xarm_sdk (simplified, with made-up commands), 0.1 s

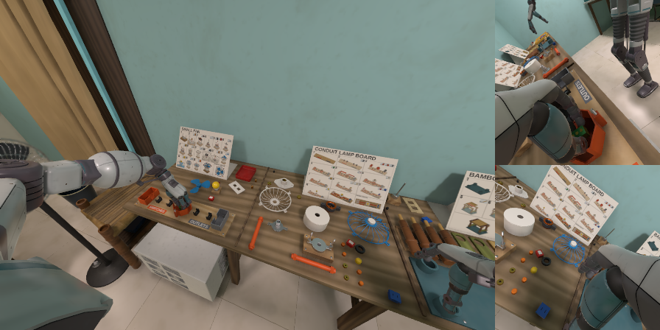R 494 -430 991, -7 0 -100, 100 0 -7, 119, tips 21 -14 152, 30 130 154, 6 130 154. L 556 559 851, 2 -1 -100, 8 100 -1, 17, tips 22 -37 152, 33 -76 154, 10 -73 153. Base. Camera 125 29 1552, 76 27 -60, 34 -94 0
right.set_servo_cartesian([493.8, -429.9, 990.5, -175.8, 0.3, 89.9])
right.set_gripper_position(850)
right.move_thumb(21.3, -13.6, 151.9)
right.move_index(29.9, 129.6, 153.6)
right.move_middle(5.7, 130.3, 154.5)
left.set_servo_cartesian([555.7, 558.8, 851.0, -179.2, 1.1, 175.7])
left.set_gripper_position(121)
left.move_thumb(22.4, -37.3, 152.4)
left.move_index(33.1, -76.4, 154.3)
left.move_middle(9.6, -72.8, 152.6)
base.move(0.0, 0.0, 0.0)

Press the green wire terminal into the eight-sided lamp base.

right.set_servo_cartesian([494.2, -430.0, 990.3, -175.8, 0.3, 89.9])
right.move_thumb(21.2, -13.5, 151.9)
right.move_index(30.0, 129.5, 153.6)
right.move_middle(5.7, 130.2, 154.5)
left.set_servo_cartesian([556.0, 558.0, 852.0, -179.6, 0.9, 175.8])
left.set_gripper_position(135)
left.move_thumb(22.4, -37.7, 152.2)
left.move_index(33.2, -77.6, 154.4)
left.move_middle(9.5, -76.6, 153.9)
base.move(0.0, -0.1, 0.0)
